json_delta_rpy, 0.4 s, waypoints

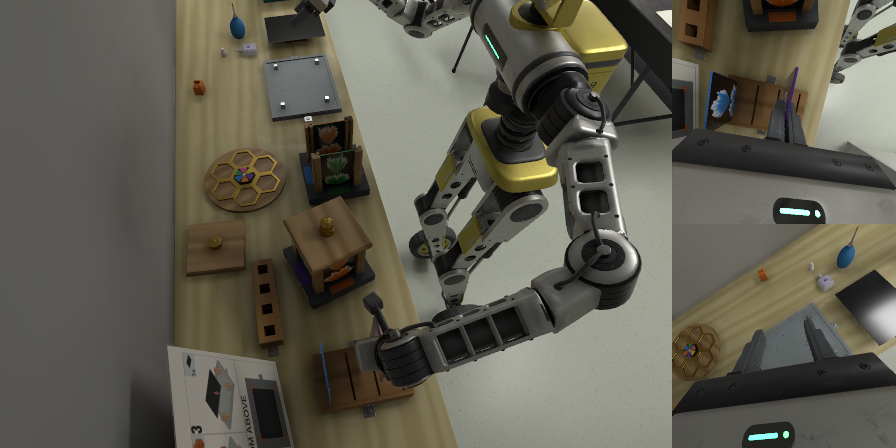R 469 -450 257, 67 -24 -71, -34 -94 0, 54. L 427 472 168, 2 -40 -91, -100 -3 -1, 2. Base. Camera 543 707 972, -8 -53 -84, -99 16 -1

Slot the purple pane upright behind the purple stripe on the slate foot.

{"right": {"position": {"x": 0.1, "y": 0.0, "z": -0.2}}, "left": {"position": {"x": -52.9, "y": -137.7, "z": 76.3}, "rotation": {"roll": -0.2, "pitch": 0.2, "yaw": 0.0}, "grip": 0.00}, "base": {"forward": -0.1, "left": 0.0, "turn_left": 0.0}}
